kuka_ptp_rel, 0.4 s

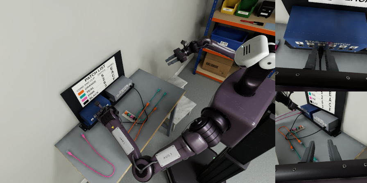R joints 37 63 -25 107 -51 19 -117, 555 -158 235, 42 82 -39, 89 -45 0, 30. L joints 31 57 -20 89 -55 -37 -93, 641 424 92, 66 10 -74, 14 -99 0, 20. Torso joints 729. Base. Camera 42 587 965, 50 -41 -76, -69 -72 -6

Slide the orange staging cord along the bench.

R: PTP_REL {A1 -0.07, A2 0.02, A3 0.01, A4 0.02, A5 0.05, A6 0.00, A7 -0.02}
L: PTP_REL {A1 -10.51, A2 9.07, A3 7.85, A4 18.33, A5 -9.11, A6 -3.44, A7 22.01}
L: GRIP(22.6)
